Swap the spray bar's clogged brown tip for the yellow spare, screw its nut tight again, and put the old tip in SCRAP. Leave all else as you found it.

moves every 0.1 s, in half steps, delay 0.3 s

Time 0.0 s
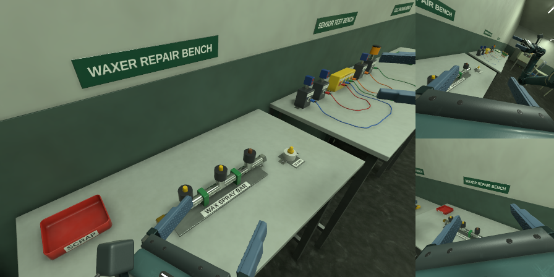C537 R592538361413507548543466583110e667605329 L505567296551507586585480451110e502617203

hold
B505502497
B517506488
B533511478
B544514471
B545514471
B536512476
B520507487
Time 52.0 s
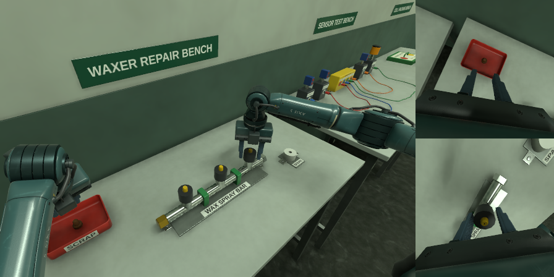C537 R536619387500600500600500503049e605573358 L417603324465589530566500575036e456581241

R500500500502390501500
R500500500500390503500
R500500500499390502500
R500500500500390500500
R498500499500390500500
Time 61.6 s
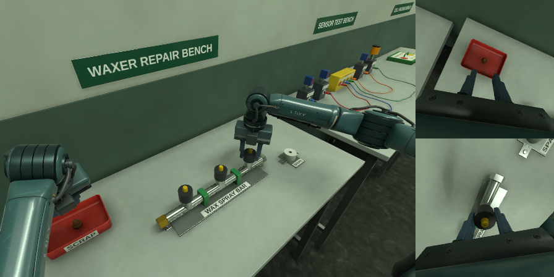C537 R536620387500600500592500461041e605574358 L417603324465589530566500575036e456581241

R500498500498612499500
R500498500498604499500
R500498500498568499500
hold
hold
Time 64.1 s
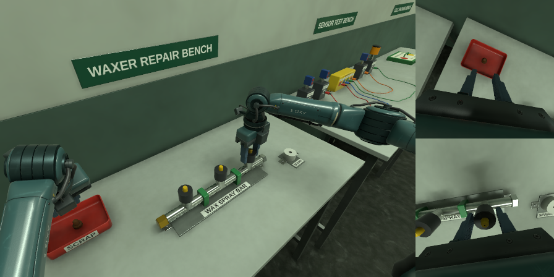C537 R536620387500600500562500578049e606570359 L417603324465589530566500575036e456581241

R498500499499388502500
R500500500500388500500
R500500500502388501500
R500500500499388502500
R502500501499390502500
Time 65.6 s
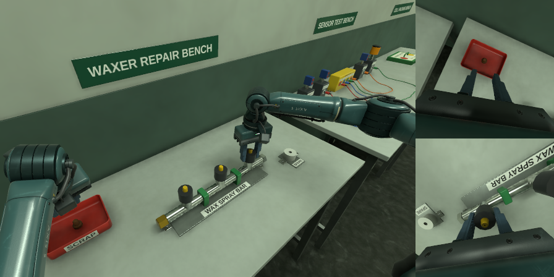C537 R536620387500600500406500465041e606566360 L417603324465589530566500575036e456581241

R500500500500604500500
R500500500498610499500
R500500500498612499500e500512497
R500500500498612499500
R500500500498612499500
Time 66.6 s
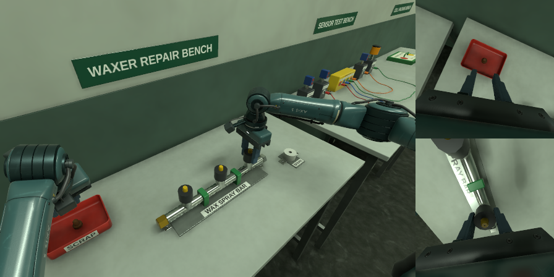C537 R536620387499600501458499591040e606569360 L417603324465589530566500575036e456581241

R501498498497612498500
R501498498498612499500
R501498498498612499500
R501498498498612499500e496516495
R501498498498612499500
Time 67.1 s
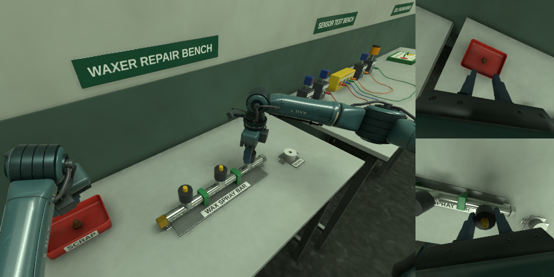C537 R536620387500600501553499585040e606570359 L417603324465589530566500575036e456581241

R500498497498612499500
R500498497498612499500
R500498497497610500500
R500498497497596500500
R500498497497582500500
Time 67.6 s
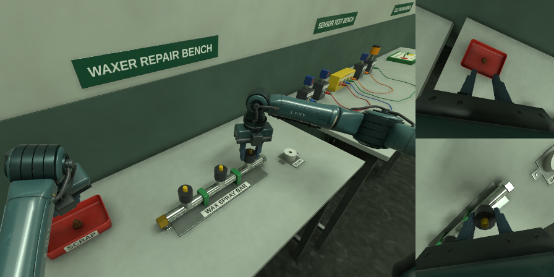C537 R536620387500600501600500491040e605574358 L417603324465589530566500575036e456581241

R500498497497576500500
R498498499498578499500
R502498501500580497500
R502498501498574499500
R500498500498548499500
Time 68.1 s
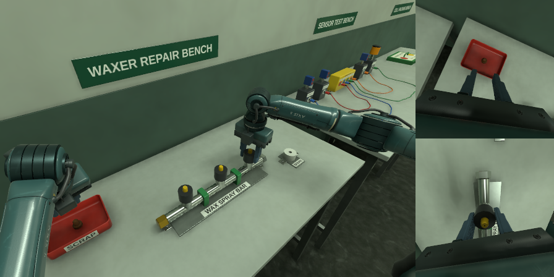C537 R536620386500600500570500429041e605576358 L417603324465589530566500575036e456581241

R500498500500522500500
hold
hold
hold
hold
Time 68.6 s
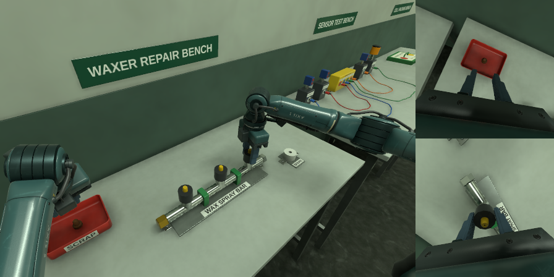C537 R536620387500600500530500405041e604577357 L417603324465589530566500575036e456581241

R502498501500502500519
hold
R501498498500500500500
R500498497
R500482500
R502460501500502500500
R507442498
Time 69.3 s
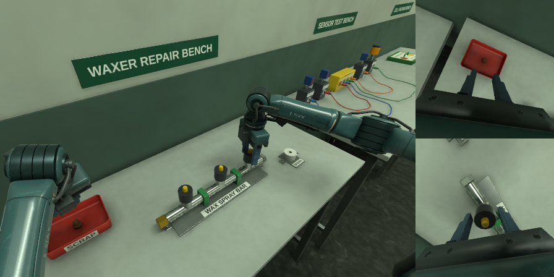C537 R536620387500600500529500404060e605577357 L417603324465589530566500575036e456581241

R513434493503502502500
R531436483511500511500
R548442477521500519500
R561448471526500522500
R560450468526500522500
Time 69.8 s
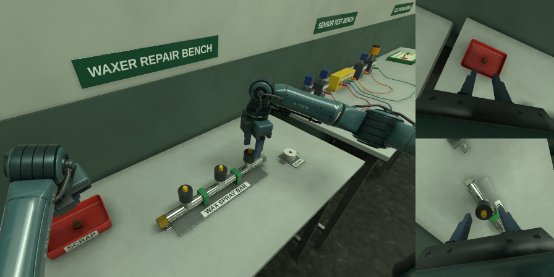C537 R538608385498600502528503404060e610572360 L417603324465589530566500575036e456581241

R551458471522500520500
R540470478516500515500
R525480487510500510500
R516488492505500506500
R509492495
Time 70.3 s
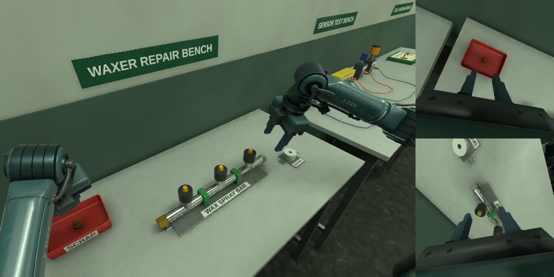C537 R552595378480595524526529408060e633574361 L417603324465589530566500575036e456581241

R507496498502500501500
R503496500502500501500
hold
hold
hold
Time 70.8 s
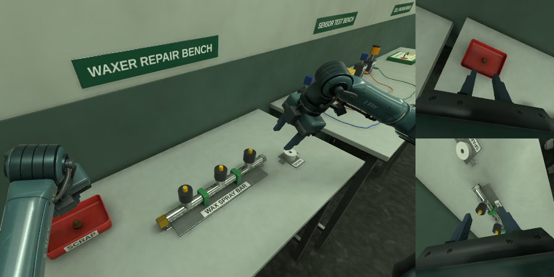C537 R555592376476593528524534409060e636574360 L417603324465589530566500575036e456581241

hold
hold
hold
hold
hold
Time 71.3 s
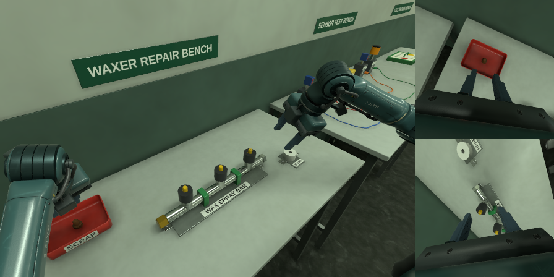C537 R556592376475593528524534409060e637574360 L417603324465589530566500575036e456581241

hold
hold
hold
hold
hold
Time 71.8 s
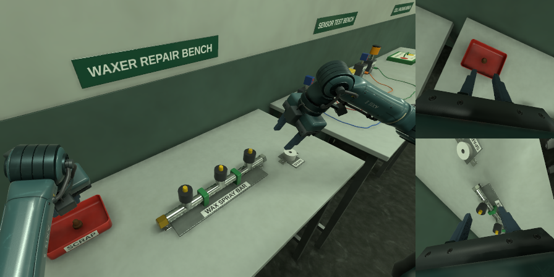C537 R556592376475593528524534409060e637574360 L417603324465589530566500575036e456581241

done
